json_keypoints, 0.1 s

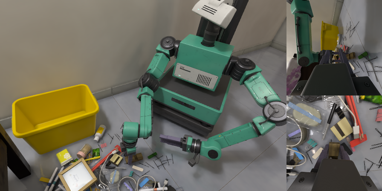R 569 -120 21, 0 0 -100, -65 -76 0, 34. L 450 -5 142, 16 -97 -19, -25 15 -96, 30. Camera 948 112 815, -69 -34 -64, -51 86 9
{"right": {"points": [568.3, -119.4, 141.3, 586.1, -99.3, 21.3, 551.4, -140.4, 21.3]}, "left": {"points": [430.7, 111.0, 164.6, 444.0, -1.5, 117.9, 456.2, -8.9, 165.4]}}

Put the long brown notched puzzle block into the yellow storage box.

{"right": {"points": [568.2, -119.9, 140.9, 575.1, -112.7, 20.9, 562.1, -128.1, 20.9]}, "left": {"points": [430.8, 110.8, 164.7, 444.0, -1.7, 117.8, 456.2, -9.1, 165.2]}}
